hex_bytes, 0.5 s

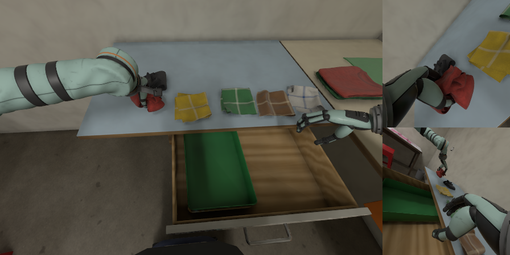R 328 349 227, -31 95 1, -78 -26 56, 44, tips 12 11 105, 18 67 105, 4 68 105. L -137 369 362, 0 100 0, 5 0 -100, 18, tips 13 -25 104, 18 -55 105, 3 -55 105. Base. Head -5 38. Camera 567, 2 82 58, 100 -2 0

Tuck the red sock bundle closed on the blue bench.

80080080080080080075F800800800800800800800800800BB6A3E7C480A7F187BCDB7FE7F480180080C7FD80080E7F3800800800800800
